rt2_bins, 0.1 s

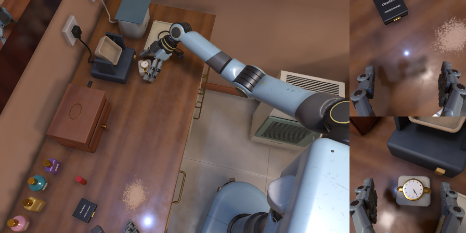R 714 -368 36, 51 46 -73, 62 -78 -6, 104. L 490 248 57, 37 -21 -90, -46 -89 2, 104. Camera 323 168 1017, 17 -36 -92, -91 -42 0

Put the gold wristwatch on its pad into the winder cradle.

0 127 125 133 120 133 123 0 128 128 128 128 128 128 0
